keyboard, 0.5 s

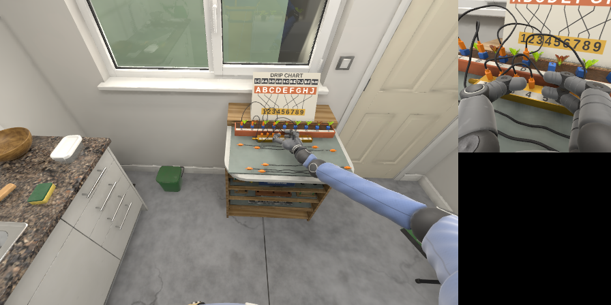R 319 799 903, -21 25 95, 98 1 21, 27, tips 0 -25 159, 15 24 160, -15 24 160. Base. Camera 1712, 0 73 68, 100 0 0

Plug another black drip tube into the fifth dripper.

> d59 r41 w2 k5 e2 l26 x1
